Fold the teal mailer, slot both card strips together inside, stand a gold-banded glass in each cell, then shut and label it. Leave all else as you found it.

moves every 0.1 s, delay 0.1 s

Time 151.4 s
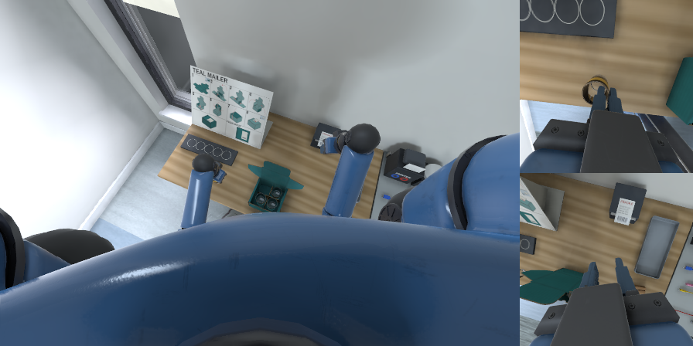C568 R561658339498593538600500505033e550650252 L453707328500599516588507453008e444650239

L539482483500510500500
L540482482499510500500
L540482482499511499500
L539481482500512499500
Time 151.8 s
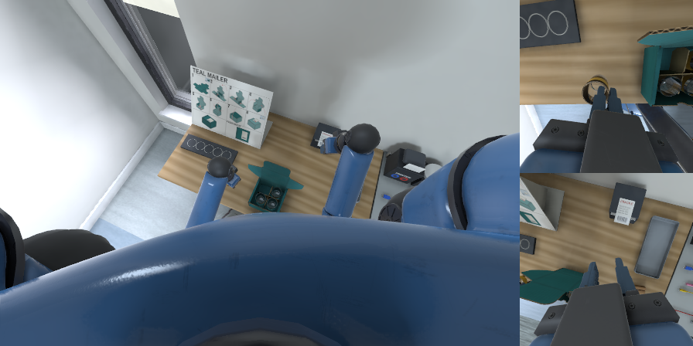C568 R561658339498593538600500505033e550649252 L470699320502599515579508440008e442649236

L536481482500514500500
L533482483500515500500
L529485485500515499500
L527489487499516499500
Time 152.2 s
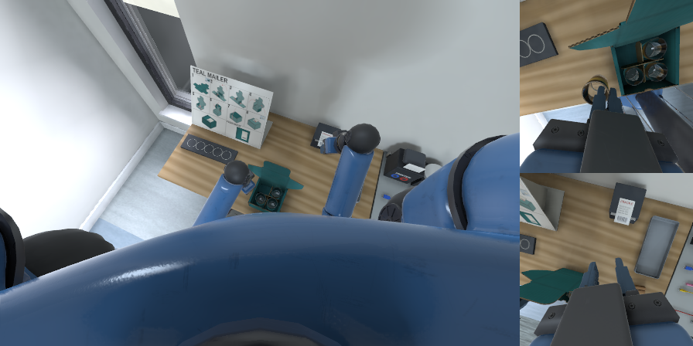C568 R561658339498593538600500505033e550649252 L486691313505599515565508425008e441649238

L530494489499516500500
L532498490500515500500
L526501492500512499500
L519501495500508499500
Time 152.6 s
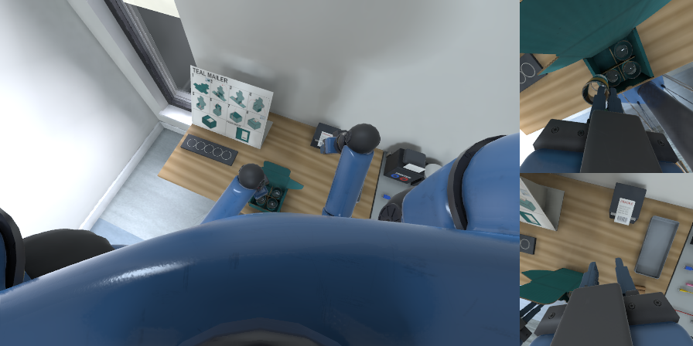C568 R561658339498593538600500505033e550649252 L499688308508599513546508411008e444650241

L510500497
L502500499500501500500
hold
hold
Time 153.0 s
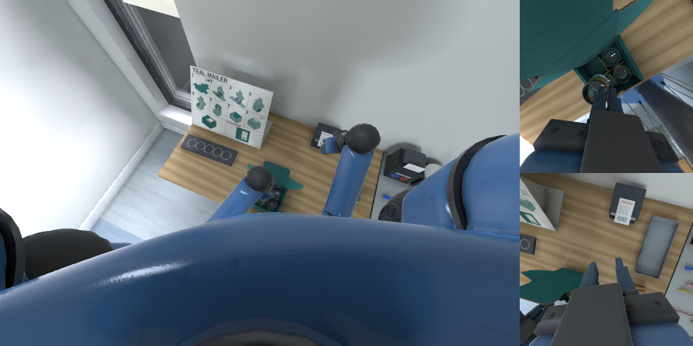C568 R561658339498593538600500505033e550649252 L504688306510599512539507408008e445650243

L500499500
hold
L502502506
L506508516
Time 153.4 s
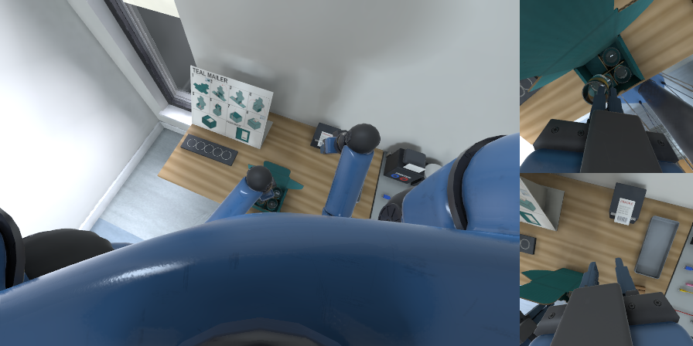C568 R561658339498593538600500505033e550649252 L504689307510599512539507408008e445650243

R500500500 L507512519
L504513513
L502518506
L500528501
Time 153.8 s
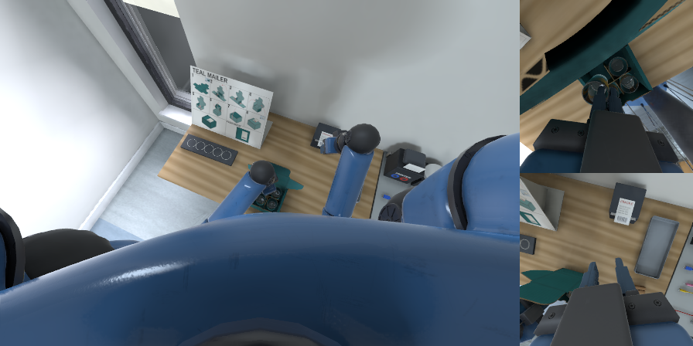C568 R561658339498593538600500505033e550649252 L506694313510599512539507408008e448649246

L499536499
L499538499
L500531500
L501519500
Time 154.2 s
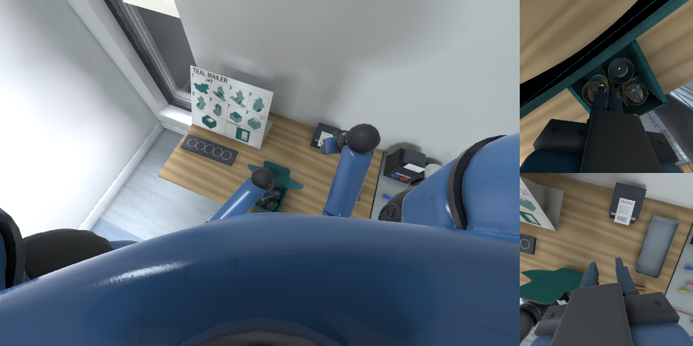C568 R561658339498593538600500505033e550649252 L506710313510599512539507408008e448649246

L501508500500500500506
L500502500
hold
hold
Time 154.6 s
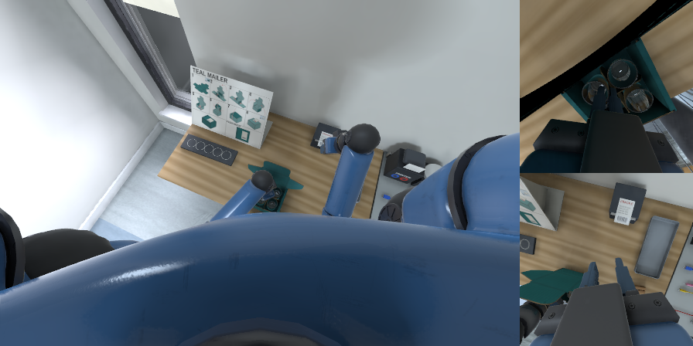C568 R561658339498593538600500505033e550649252 L506714313510599512539507408008e448649246

hold
hold
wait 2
L500485500
L499471497
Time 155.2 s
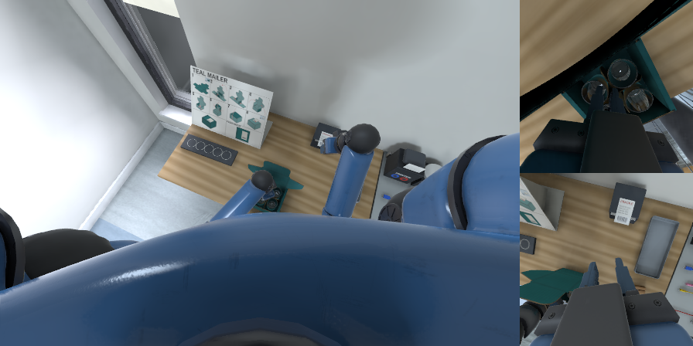C568 R561658339498593538600500505033e550649252 L506713313510599512539507408014e448649246

L494468485
L489471475500500500515
L490476482
L493481494
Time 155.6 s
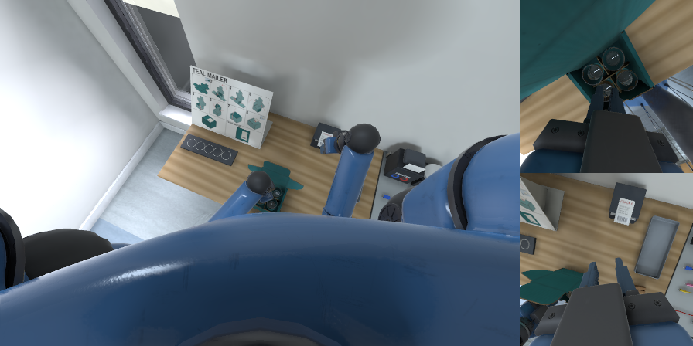C568 R561658339498593538600501505033e550649252 L503699306510599512539507408014e444650242

L493488500
L489495502
L480499504
L471500505500501500500
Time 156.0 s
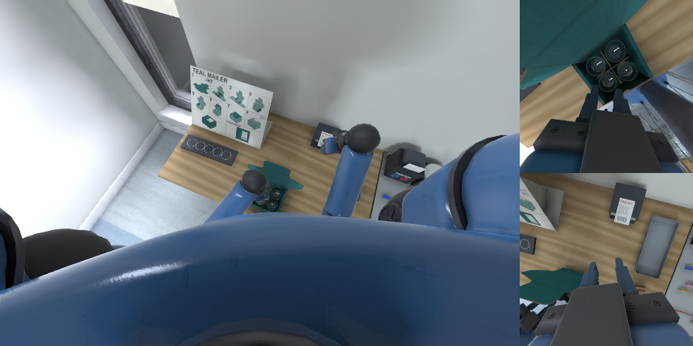C568 R561658339498593538600501505033e550649252 L499695306510599512539507408029e442650240

L468497505
L469495504500500500500
L481496503
hold
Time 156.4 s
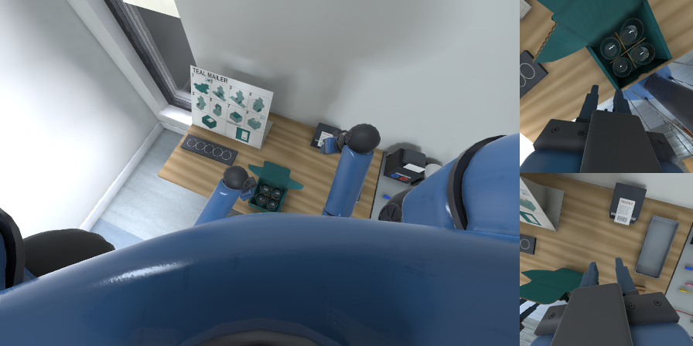C568 R561658339498593538600500505033e550650252 L486694309511599512538507408029e440649234

hold
hold
hold
hold
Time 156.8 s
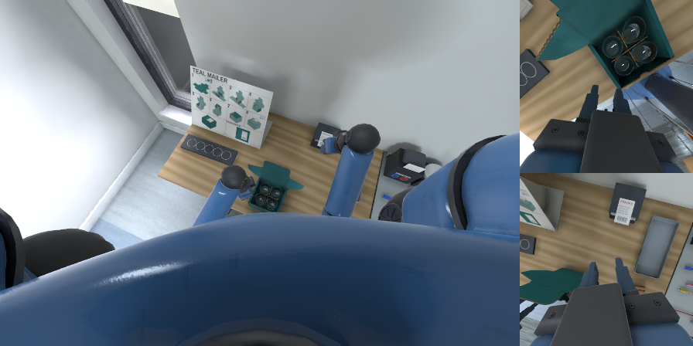C568 R561658339498593538600501505033e550649252 L485693309510599512538507408029e439649234

B497501498
B490505492
B480510485
B470515477
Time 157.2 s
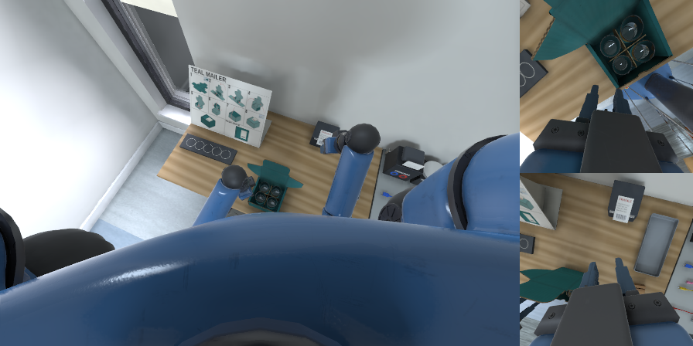C568 R561659338498593537600501505033e550649252 L485694308510599511538507408029e439649233

B462520471
B456523466
B453525463
B452525462
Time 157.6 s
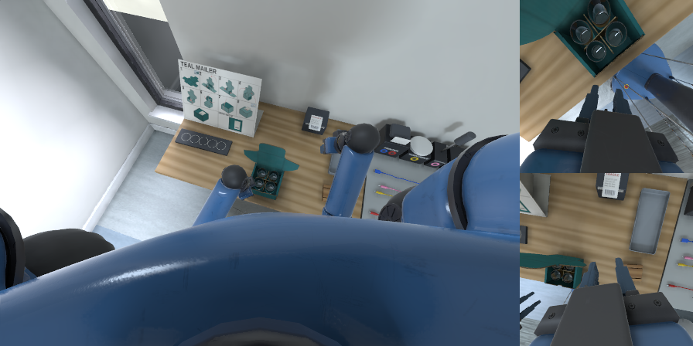C568 R561658339498593538600501505033e550650256 L485693309510599512538507408029e440649236

B453525463
B457523465
B463520470
B469516476
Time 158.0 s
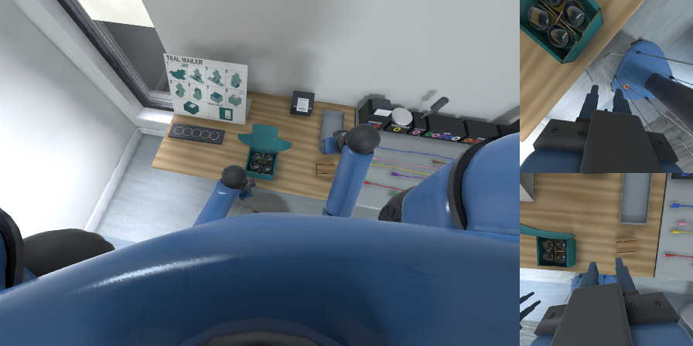C568 R561658339498592538600501505033e551650256 L485693309510599512538507408029e440649236

B478511482
B488506490
hold
hold
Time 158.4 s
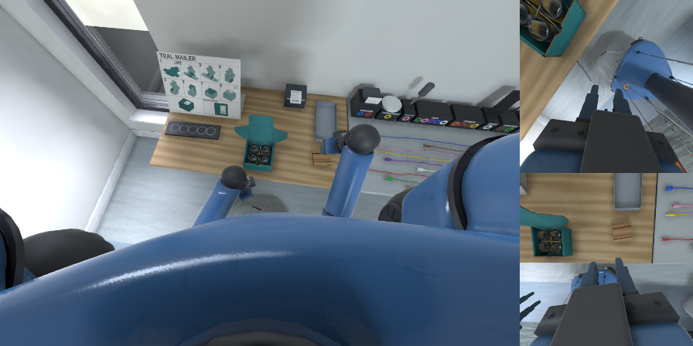C568 R561658339498592538600500505033e551650254 L486693310510599512538507408029e440649236

hold
hold
hold
hold
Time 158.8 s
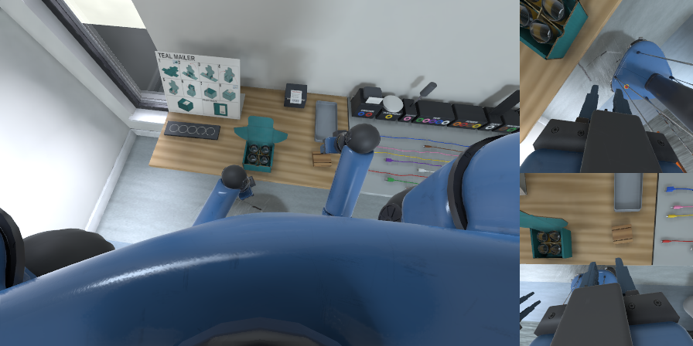C568 R561658338498593538600501505033e550649251 L485694308510599512538507408029e439649233

hold
hold
hold
hold
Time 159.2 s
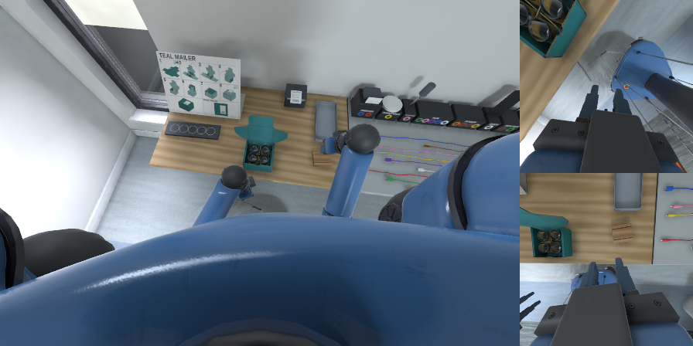C568 R561658339498593538600500505033e550650252 L485693309510599512538507408029e439649234

R500502500 L500502500
R500507499e500508500 L500507499e500508500
R500514499e500516501 L500514499e500516500
R500517499e500519501 L500517500e500519500
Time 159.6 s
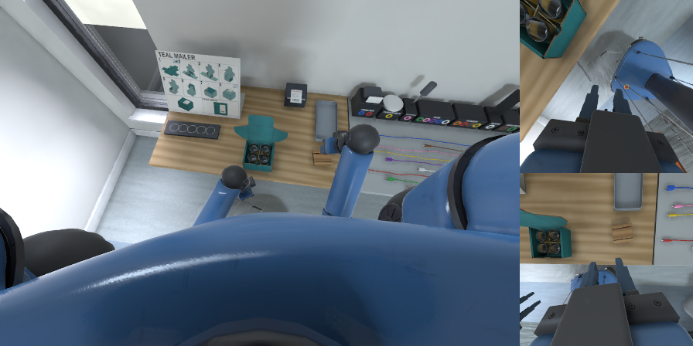C568 R561659339498593538600500505033e550648252 L485694309510599512538507408029e439648234

R500513500e500515501 L500514501e500515500
R500507501e500508501 Le500508500
L500501500
hold
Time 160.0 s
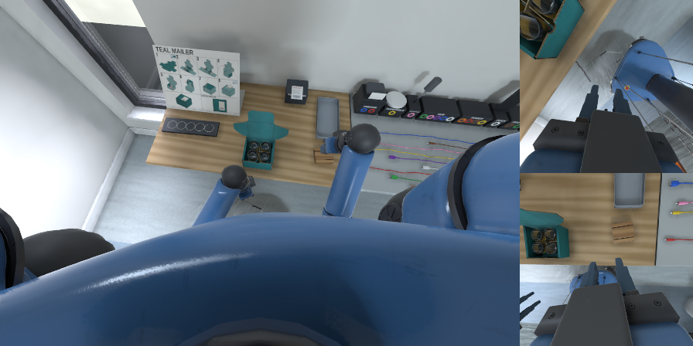C568 R561658339498593538600501505033e550649252 L485693309510599512538507408029e439649234

hold
hold
R488503515500490499497 L496494519500501499500
R475505529500480499500 L493488538501503498500
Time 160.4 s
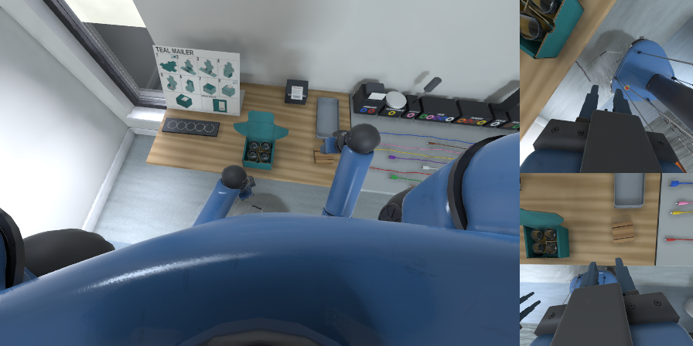C568 R561658340497593538600500507033e550650253 L485693310511599512538507408029e439649234

R471507535499477499500 L492486545501504498500
R471508535499476499500 L492487545501503498500
R471507534500476499500 L492486544501503498500
R471506532500475500500 L492485543501504498500
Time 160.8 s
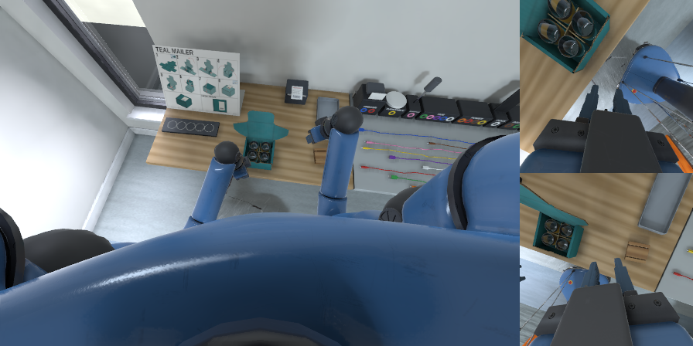C568 R548662354486593533591498542030e551649265 L481687329515598513534507406029e446649246

R472506530500475501500 L492484542501504498500
R473507529500474501500 L493483542502504498500
R475508527500474501500 L494483543502504497500
R477508523500474501500 L494483543502504497500
